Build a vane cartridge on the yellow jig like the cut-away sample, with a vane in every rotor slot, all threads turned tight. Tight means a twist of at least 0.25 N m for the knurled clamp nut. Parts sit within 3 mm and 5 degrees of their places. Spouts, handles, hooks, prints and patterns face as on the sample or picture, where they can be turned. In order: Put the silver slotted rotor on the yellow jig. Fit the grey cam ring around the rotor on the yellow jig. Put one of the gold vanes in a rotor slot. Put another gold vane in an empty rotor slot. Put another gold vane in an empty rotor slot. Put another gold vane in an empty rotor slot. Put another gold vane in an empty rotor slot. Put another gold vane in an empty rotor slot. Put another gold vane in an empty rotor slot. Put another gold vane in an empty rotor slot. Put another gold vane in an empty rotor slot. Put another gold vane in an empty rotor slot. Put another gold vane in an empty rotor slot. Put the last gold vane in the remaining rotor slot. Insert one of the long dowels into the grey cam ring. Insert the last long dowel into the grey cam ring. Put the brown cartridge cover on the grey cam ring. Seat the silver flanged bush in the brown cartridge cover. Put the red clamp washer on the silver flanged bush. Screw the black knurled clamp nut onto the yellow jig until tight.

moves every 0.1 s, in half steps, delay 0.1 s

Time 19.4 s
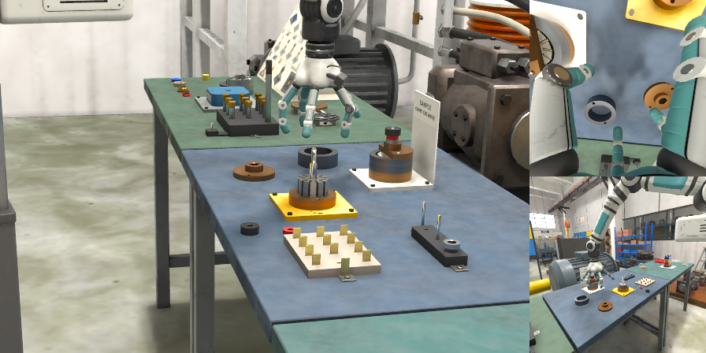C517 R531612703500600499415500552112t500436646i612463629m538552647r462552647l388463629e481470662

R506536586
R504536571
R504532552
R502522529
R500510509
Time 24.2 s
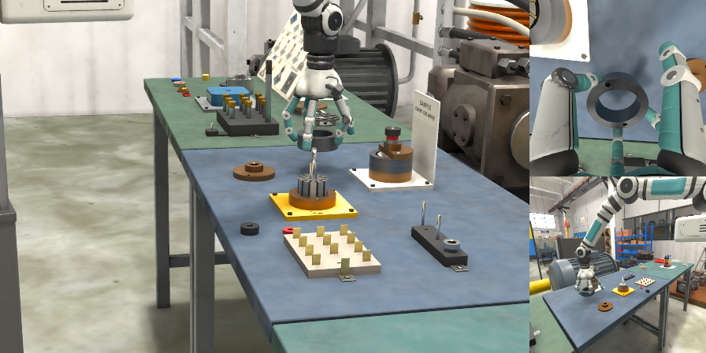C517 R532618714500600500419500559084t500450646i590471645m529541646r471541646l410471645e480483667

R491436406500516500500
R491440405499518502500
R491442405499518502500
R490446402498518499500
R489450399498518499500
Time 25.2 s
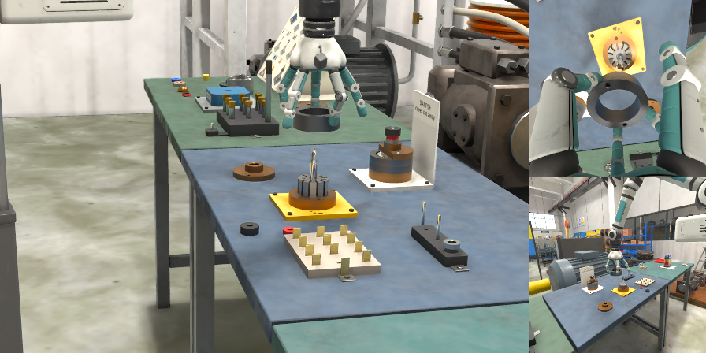C517 R527596660500600501444500583084t500450646i590471645m529541646r471541646l410471645e480445639

R493566440497510501500
R497576468500506500500
R499564487m486478493r516479493
R498538495
R496516498
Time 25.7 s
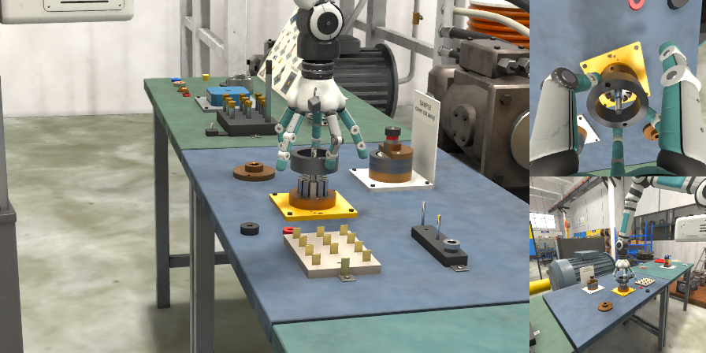C517 R526614649500600500450500586084t500450646i590471645m529540646r471541646l410471645e489455635

hold
R498496499
hold
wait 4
R499498497
R501502498500502500500
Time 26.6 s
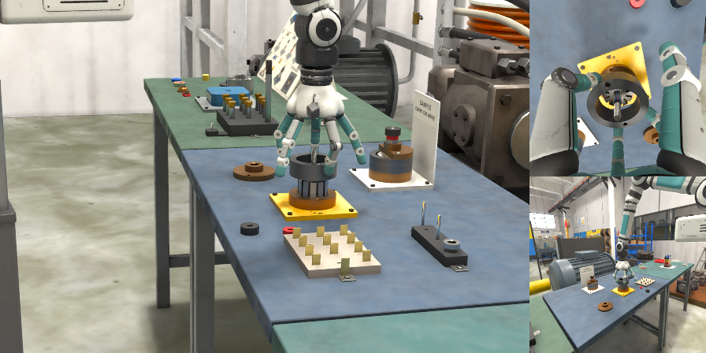C517 R526615649500600500449500586084t500450646i590471645m530540646r472541646l410471645e490458635

R501508498
R498516499500502500500
R498520499
R498520499
R499518497m484479493r514479493
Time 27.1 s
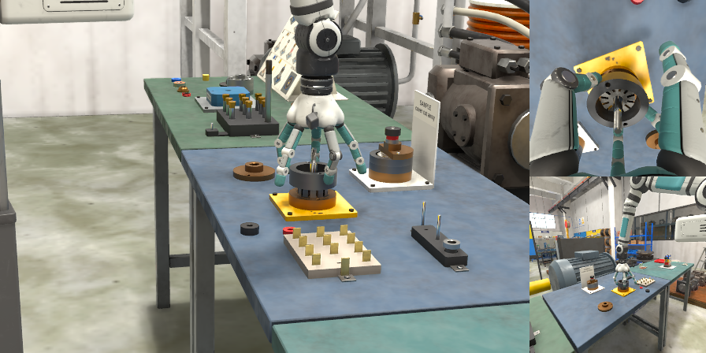C517 R526620649500600500451500587084t500450646i590471645m530540646r472541646l410471645e492462636

R499516497
R499512497
R499504497
R499498497
hold
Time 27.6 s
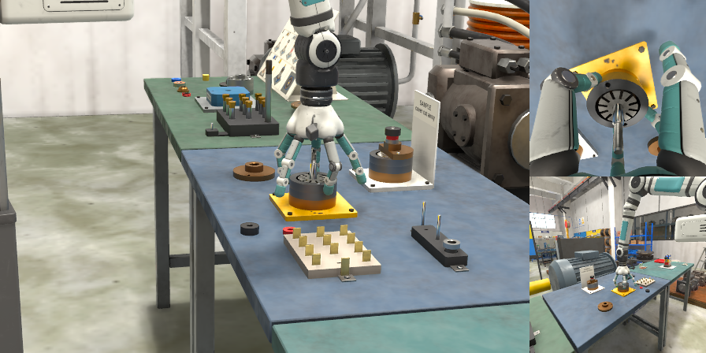C517 R526625649500600500451500587084t500450646i590471645m529540646r471541646l410471645e494466637

R498496499
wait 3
R499494497
R498492499
R496492498500502500500
hold
R499496497
R501498498
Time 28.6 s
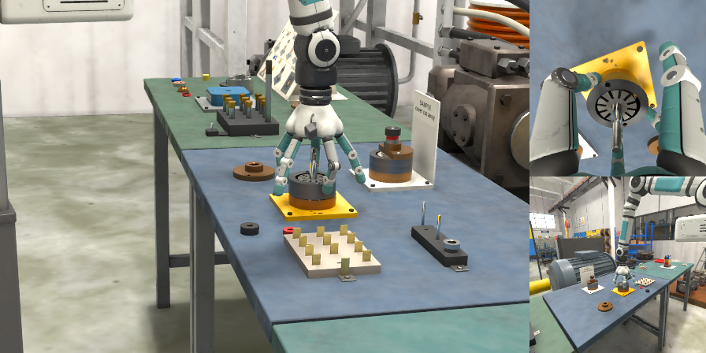C517 R526624649500600500451500587084t500450646i590471645m529540646r471541646l410471645e493466637

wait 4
R498496499
hold
R498498499
hold
hold
R497500497t500514497m492489497r508489497
R497498497t500501500m500499500r501500500
Rt500499500m501500500r500501500
Rm501500500
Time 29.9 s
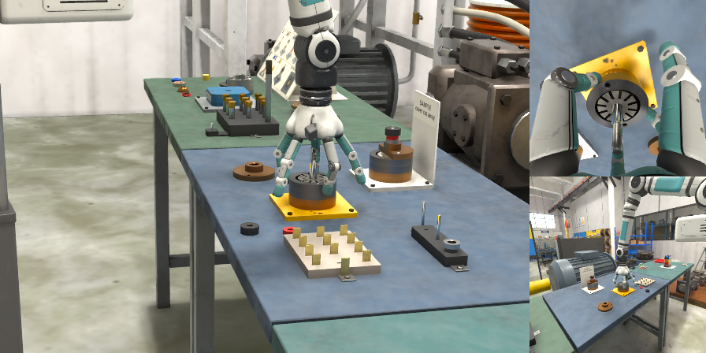C517 R526625649500600500451500587086t500448646i590471645m530541646r470542646l410471645e494466637

R498494499t500500499m500501500r499500500
R498488499t500499500m500501500r499500500
R499476497t500496500i501500499m503504500r497504500l499500499
R499468497t500494500i512496493m503505500r497505500l488496493
R501474498t500496500i516495490m503504500l484495490
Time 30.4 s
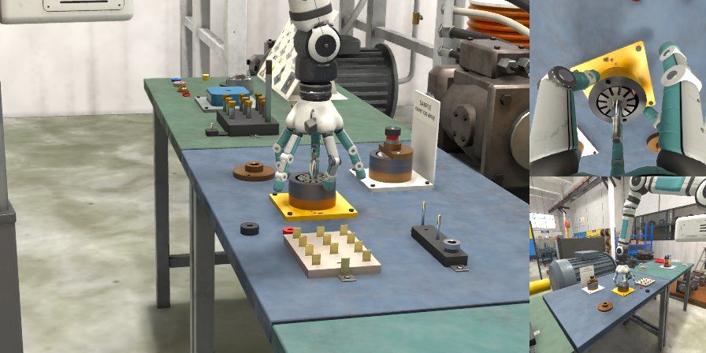C517 R526621649500600500451500587093t500445646i591471645m532544646r468544647l409471645e493464637

R498484499i517494488l483494488
hold
Ri507497494l493497494
Ri504499496l496498496
hold
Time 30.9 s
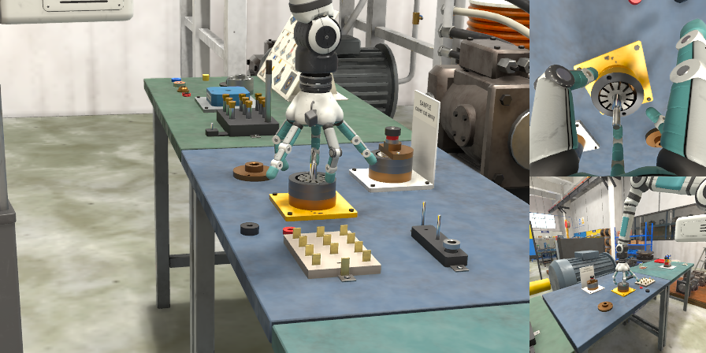C517 R526619650500600500451500587099t500442646i611464631m534547646r466547646l389464631e491461636

R499498497t500502500i501500499m499498500r501498500l499500499
R499492497t500505500m497496500r503496500
R499482497t500509500m495493500r505493500
R499464493t500510500m494491500r506491500
R499446487t500511500m493491500r507490500
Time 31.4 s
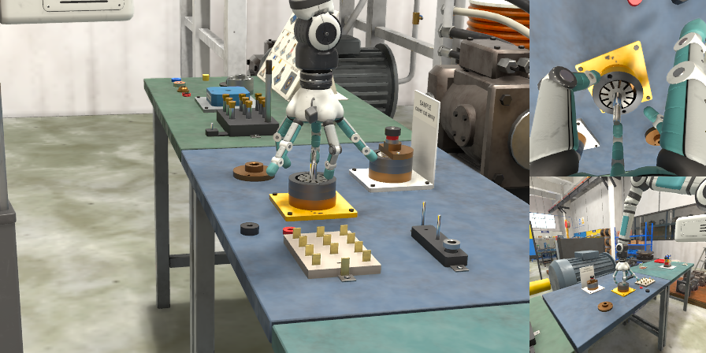C517 R526616649500600500451500587087t500449646i610464632m530542646r470542647l389464631e491459636

R502436470500502500500t500511500m493490500r507490500
R505434454500504500500t500511500m493490500r507490500
R506446437500506500500t500511500m493490500r507491500
R507462424500508500500t500511500m493491500r507491500
R508478416500508500500t500511500m493491500r507491500
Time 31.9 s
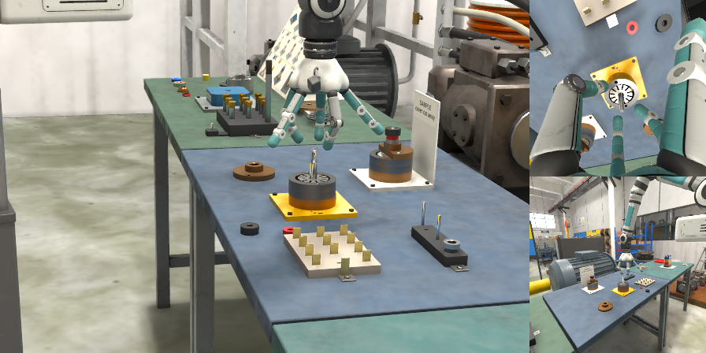C517 R527601638500600500454500589052t500466646i611464631m520528647r480528647l389464631e485446628

R510492413500508500500t500511500m493491500r507490500
R508504412500508500500t500503499m498497499r502497499
R507512414500508500500t500513494i500499500m492489494r508489494l501500500
R506516415498508499500t500501501i502499498m499498500r501498500l498499498
R508520416498508499500t500501502m499498501r501498501
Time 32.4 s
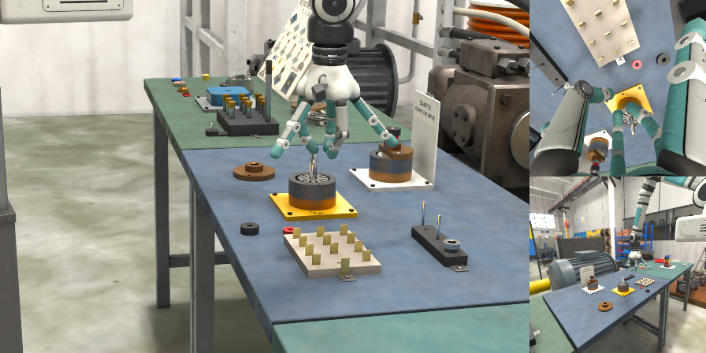C517 R530601615500600501462499592022t500481643i610464631m511516644r489516644l391464633e487445613

R507524418500508500500t500498503l496499496
R507528418500508500500t500511495i499500501m495492496r506492496l499500499
R507530418498508499500t500501500i500500499m500500501r500500501l498500498
R507532420498508499500t500505498i500501500m498497498r502497498l498500498
R506534422500508500500t500495503i502500498m502503502r498503502l496499496
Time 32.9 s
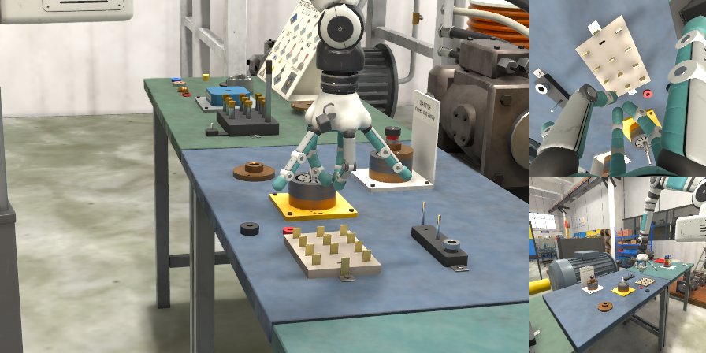C517 R532609592500600500469500595017t500484645i611464631m510513645r490513645l390464632e491451599

R507536424500508500500
R506540426498508499500l498499498
R505542428498506499500l498499498
R505540439498506499500
R504536451498506499500l496499496
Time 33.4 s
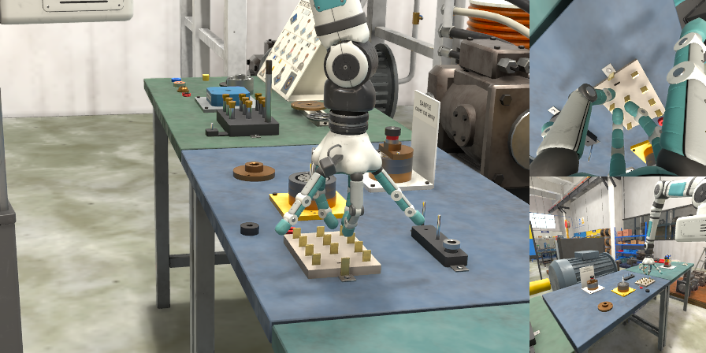C517 R534620572500600501475499597022t500481647i611464631m511515646r489515646l390464632e494463585

R502524470
R499512487
R496504498
R497500501
hold
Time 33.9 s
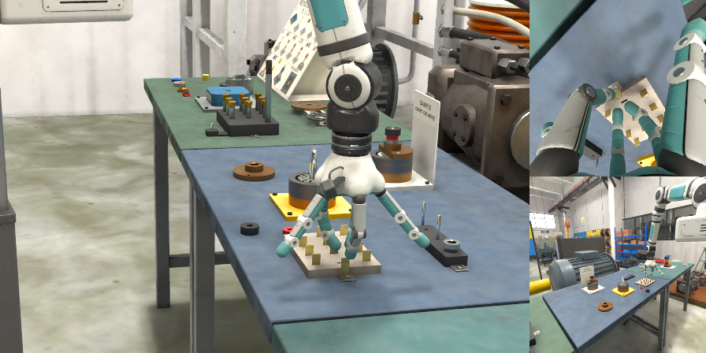C517 R535625566500600500477500597022t500481647i611464631m511515646r489515646l390465632e495469580

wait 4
R498496504
hold
hold
hold
R497502501t500504500i502499498m498498500r502498500l498499497
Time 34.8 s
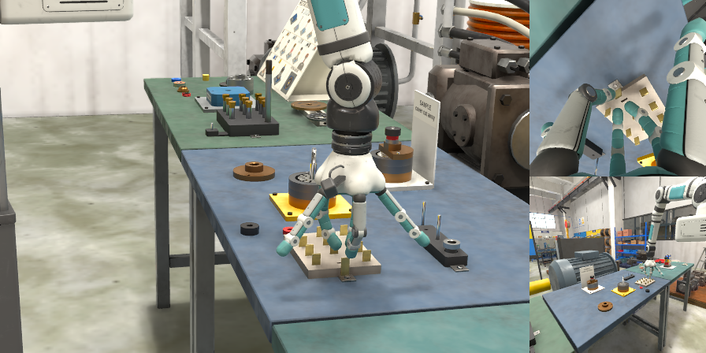C517 R535625566500600500477500597022t500481647i611464631m511515646r489515646l390465632e496469580

R497506503500498500500t500505500m497497500r503496500
R497516503t500505500m497497500
R499522502500498500500t500505500m497496500r503496500
R499518502t500505500m498496500r503496500
R497510501t500505500m497496500r503496500
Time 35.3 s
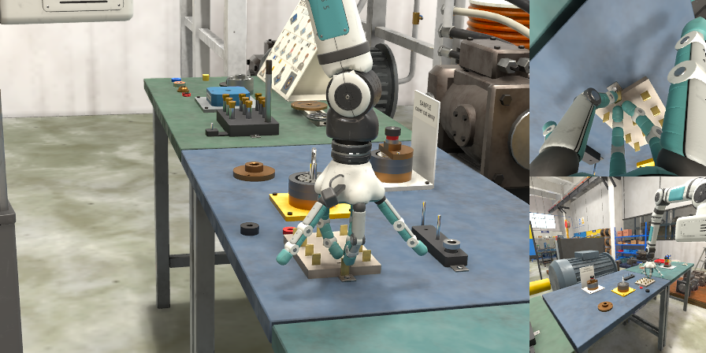C517 R535629567500600500476500597011t500487647i611464631m508512647r492511647l391465633e497472580

Rt500505500m497496500r503495500
Rt500505500m497496500r504495501
Rt500502499m496495500r505494501
Rt500503498m497497499r503497497
Rt500505497i499500500m497497497r504495495l498499498
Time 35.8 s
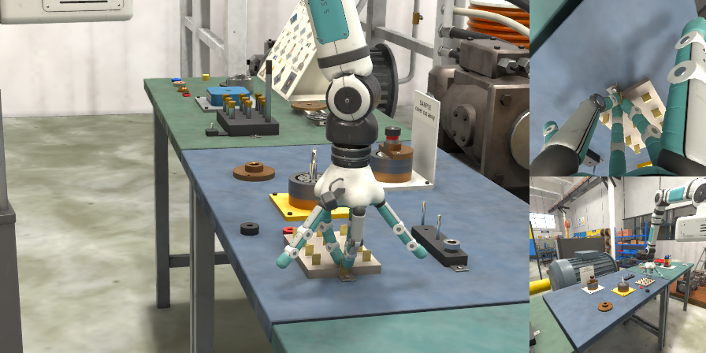C517 R535630567500600500476500597003t500491648i611464631m507508649r494507650l391465633e497473580

Ri498501502l499500499
Ri497501502r504496497l501500500
Rt500504498i499500501r504496497
R497496501i499500501l499500499
R497492501i497501502l498499498
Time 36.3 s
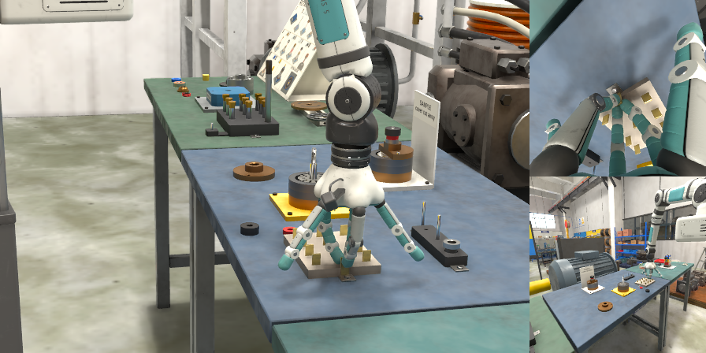C517 R535630567500600500476500597003t500492647i608465634m507508648r494508649l396466637e497473580

R498482499i499501501
R498472499
R497466501i498501501
R497468501i498500501r503496497
R499478502
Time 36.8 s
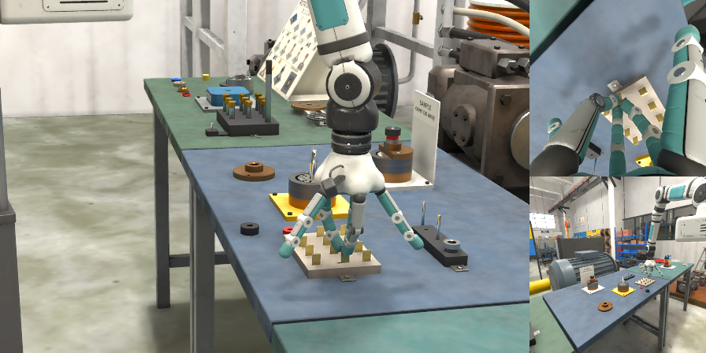C517 R535624567500600500476500597003t500492647i605466636m507508648r494508648l397466638e496469580

R497488501i497501502
hold
hold
hold
R498496504500502500500
R497492512500506500500
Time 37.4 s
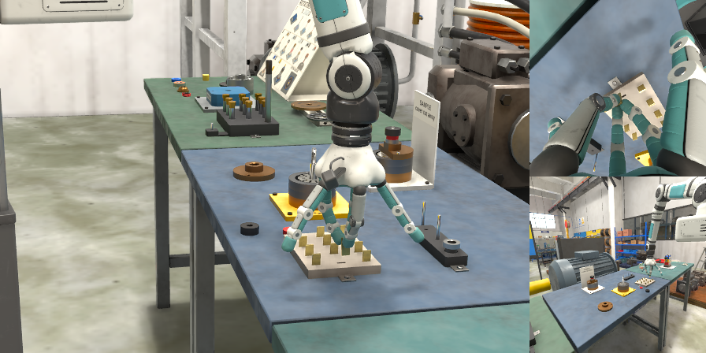C517 R535622567500600500476500597003t500493647i602467638m507508648r494508648l397466638e495466581

R496484529500514500500m496497497r503497497
R492476549500524500500
R489466570500534500500
R487460584501542498500
R487456590501546498500
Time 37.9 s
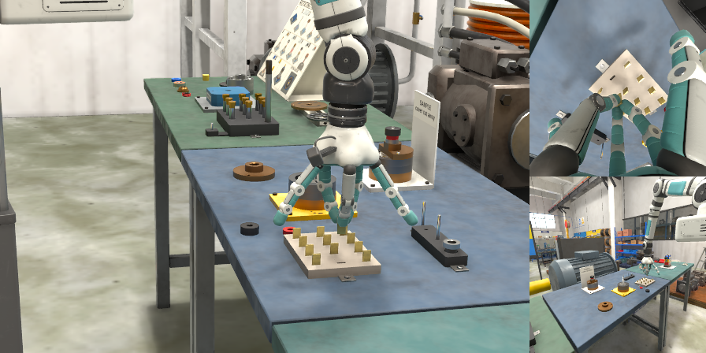C517 R534616580500600500498500600003t500493647i602467638m506509647r493508648l397466638e494461587

R487456595502548501500
R489458596502548501500
R487458595500550500500
R487460595500550500500
R487462595502548501500
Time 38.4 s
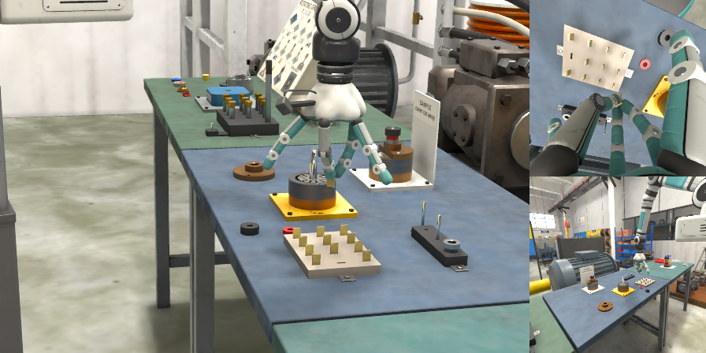C517 R531604606501600499543500590003t500493647i602467638m506509647r493508648l397466638e490449605

R487464595502550501500
R487464595502550501500
R488466597502550501500
R486472597502550501500
R488478597502552501500
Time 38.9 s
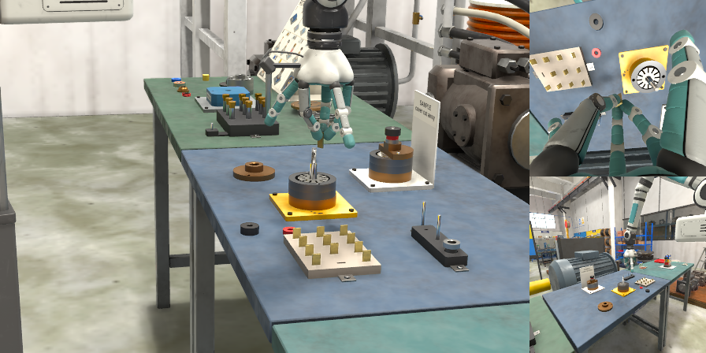C517 R527595632500600499579500561003t500493647i602467638m506509647r493508648l397466638e483442621

R489486596502550501500
R490504583501544498500
R490526563501534498500
R494554534502520501500
R500572511
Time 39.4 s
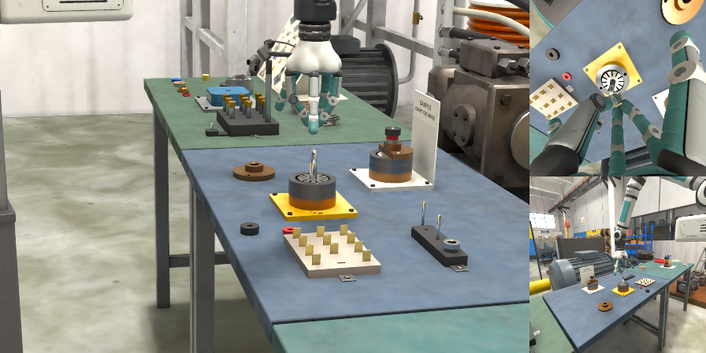C517 R525597655500600499596500526003t500493647i602467638m506509647r493508648l397466638e480443635

R501572498
R499560497
R497538497
R499518497
R499506497
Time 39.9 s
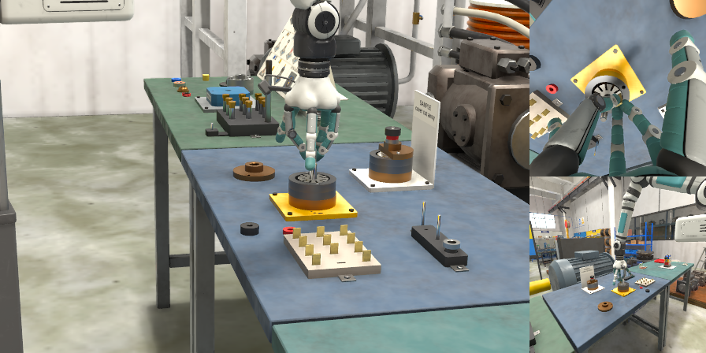C517 R525613655500600500597500525003t500493647i602467638m506509647r493508648l397466638e488456639

hold
hold
hold
hold
hold
R498498495
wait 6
R499504497
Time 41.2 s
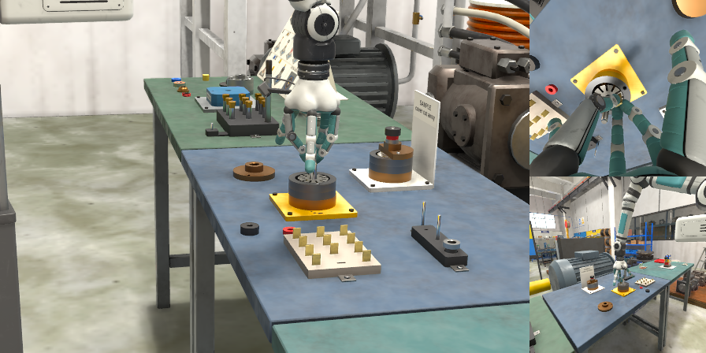C517 R525614655500600500597500525003t500493647i602467638m506509647r493508648l397466638e488457639

R499510497
R499510497
R499510497
R499512497
R499512497
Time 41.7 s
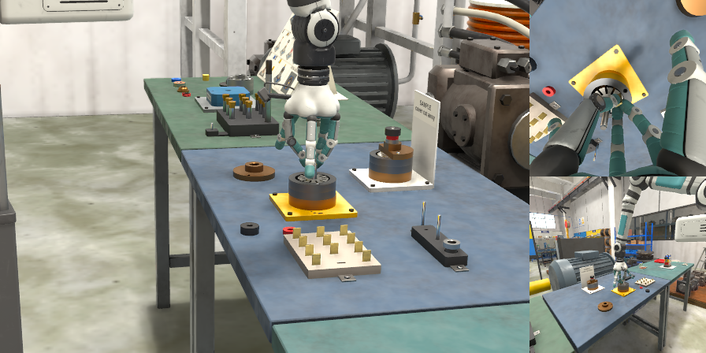C517 R525617655500600500597500525003t500493647i602467638m506509647r493508648l397466638e489459639

R499510497
R498508499
R498504499
hold
R499498497
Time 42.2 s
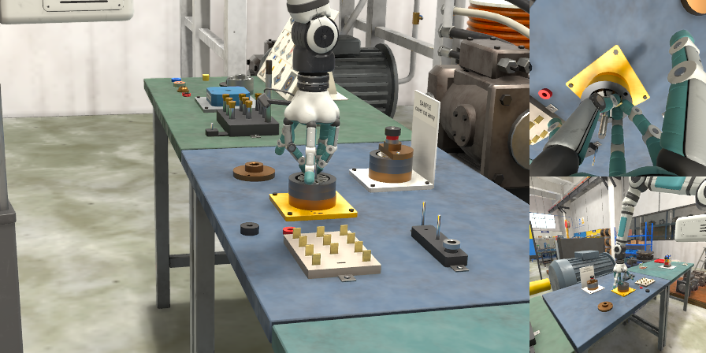C517 R525619655500600500597500525003t500493647i602467638m506509647r493508648l397466638e490462640

hold
Rt500503498m498497498r503498498l497499498
Rt500501500m499499500r501499500l499500499
R499496497t500499500m500501500r499500500l499500500
Rl501500501
Rt500499499m500501499r500501499
R499494497t500499500m501501500r500501500
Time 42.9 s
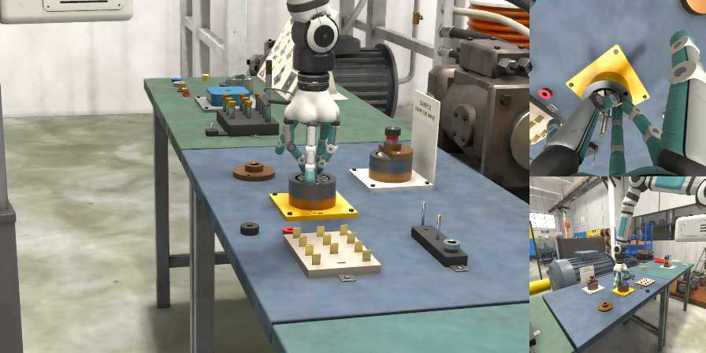C517 R525619655500600500597500525005t500492647i602467638m507510647r492509648l396466637e490461640

R499484497t500497500m502503500r499503500
R499462497t500493500i504499497m504505500r497505499l497499497
R499440497t500493500i507497495m503504500r498504499l494498495
R499426497i509497493m501502500l492498493
R500424491500496500500i507498494r500501500l493498494
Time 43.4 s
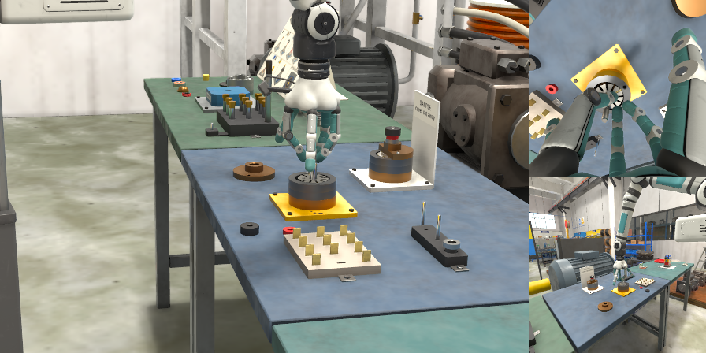C517 R525611655500600500597500525016t500485647i605466636m510514647r490513647l395465636e487455638

R506442470500476500500
R512464446500456500500i504499496m500499500
R516488428500440500500i502499498l498500499
R518504418500432500500l499500499
R520514415500430500500
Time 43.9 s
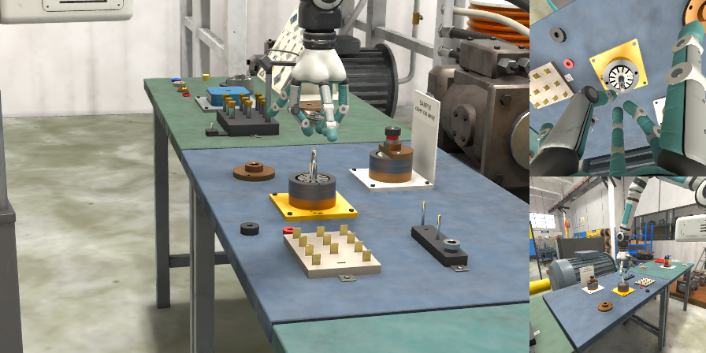C517 R527599645500600500585500552017t500483647i609465633m510514647r490514647l388463630e484445630

R520522415498428499500i504499496l499500499
R517530416498428499500l497499497
R516536418498428499500
R519542417500428500500
R518550418500430500500
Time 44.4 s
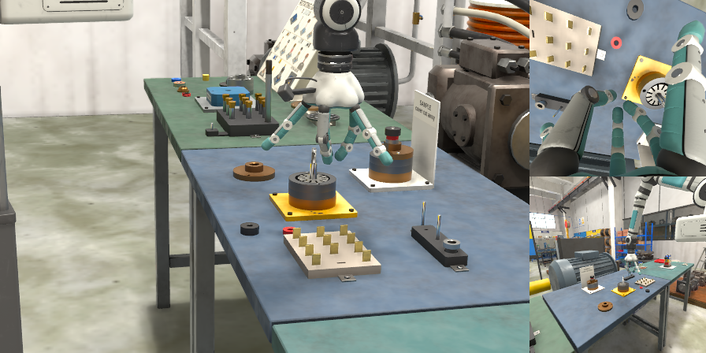C517 R533606622500600500534500594017t500483647i609465633m510513647r490514647l389464631e490450616

R516564424498436499500
R514572434499444497500
R508570458499462497500
R502562479498480499500
R501542494
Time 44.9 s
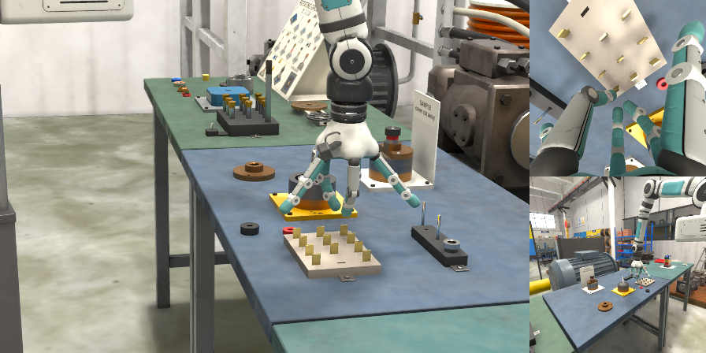C517 R537623604500600501481499598017t500483647i609465633m510513647r490514647l388464630e499466605

R498520499
hold
hold
R500498500
hold
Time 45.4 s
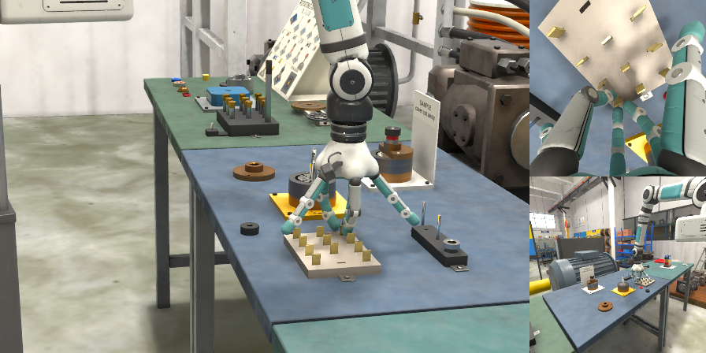C517 R537630603500600500477500597017t500483647i609465633m510513647r490514647l388464630e501472604

Rt500502500m498498500r501498500l499499499
Rt500505500m496496500r503495500
Rt500505500m496495500r503495500
Rt500506500m496495500r504495500l499500499
Rt500506500m496495499r504495499
Rt500505499m495493501r505494501
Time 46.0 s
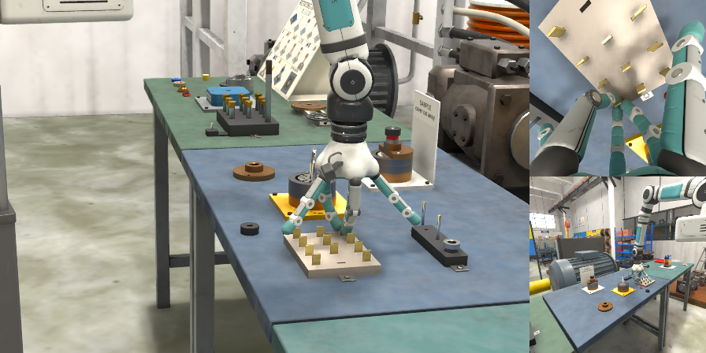C517 R537630603500600500478500597007t500489647i609465633m507509648r493509648l388463630e501472604

Rt500502499r505494501
R498496499t500504497i502499498m496496495r504496496l500501500
R498492499i500499500l502501502
R498482499i499500501m497497494l503501502
R498472499t500503498i499500501m497497497l502500501
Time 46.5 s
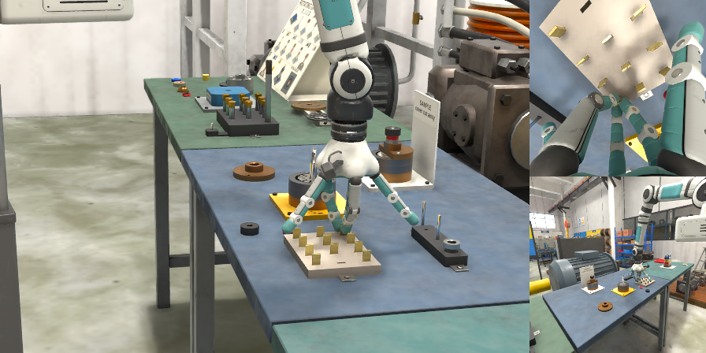C517 R537629603500600500478500597002t500491647i608465633m506507649r493507649l391465633e501471604

R496468498m496496497l501500501
R498470499l505501504
R498478499i499501501
R498488499l502501501
Rl500501500
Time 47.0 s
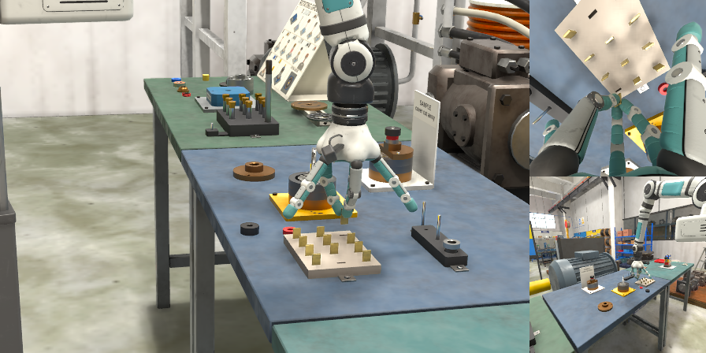C517 R537622603500600500478500597003t500492646i608465634m506507648r493507648l396466637e499465604

Rl501500500
Rl502500501
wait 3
R497498501
hold
hold
